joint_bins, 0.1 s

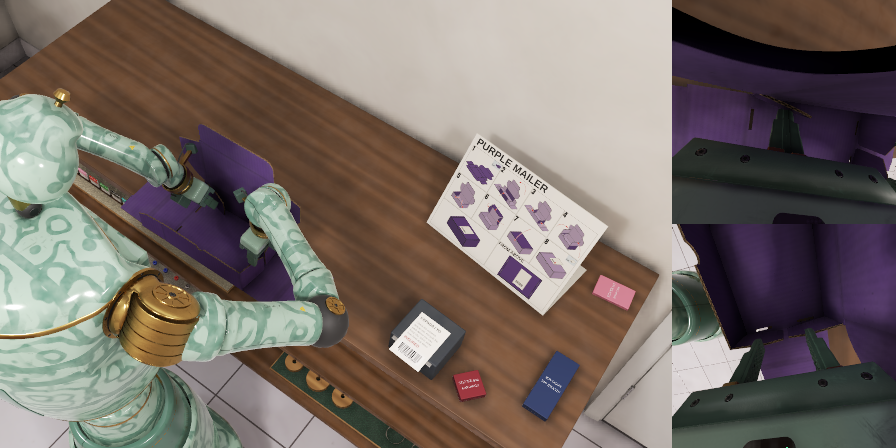R joints 53 32 -75 100 88 -96 2, 410 -100 81, 1 16 -99, 100 2 2, 58. L joints 57 35 -91 100 53 -63 96, 455 98 43, 39 -25 -89, -4 -97 26, 0. Torso joints 423. Base. Camera -211 -731 1493, 46 32 -83, 59 -80 2

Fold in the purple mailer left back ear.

128 128 128 128 128 128 128 136 131 141 126 128 152 147 100 0 128 128 128 128
